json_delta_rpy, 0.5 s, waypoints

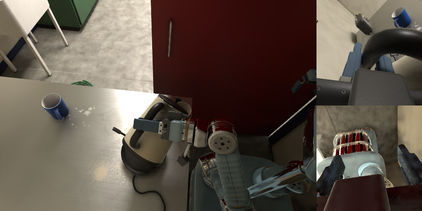R 424 -202 897, 0 0 -100, 0 -100 0, 94. L -8 526 1174, 10 99 -13, 56 -16 -81, 27. Camera -257 442 1666, 54 7 -84, 14 -99 0

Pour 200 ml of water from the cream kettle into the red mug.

{"right": {"position": {"x": 0.2, "y": -0.3, "z": -0.2}}, "left": {"position": {"x": 31.4, "y": -18.9, "z": 4.1}, "rotation": {"roll": 6.2, "pitch": 12.2, "yaw": 0.3}, "grip": 0.00}}
